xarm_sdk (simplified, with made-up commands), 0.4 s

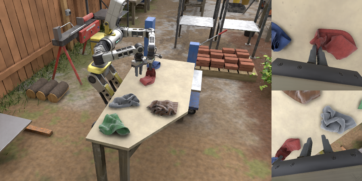R 420 -354 980, 0 0 -100, -48 -88 0, 30. L 429 0 847, -1 7 -100, -7 -100 -7, 5. Base. Camera 831 -1738 1803, -25 79 -56, 95 30 1
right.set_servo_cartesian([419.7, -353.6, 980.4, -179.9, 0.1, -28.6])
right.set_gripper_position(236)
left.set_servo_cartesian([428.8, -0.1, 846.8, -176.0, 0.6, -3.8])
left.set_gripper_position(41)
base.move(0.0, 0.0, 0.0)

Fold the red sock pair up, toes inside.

right.set_servo_cartesian([419.7, -353.6, 980.3, -179.9, 0.1, -28.6])
left.set_servo_cartesian([429.0, -38.1, 854.7, -172.2, 0.6, -3.6])
left.set_gripper_position(33)
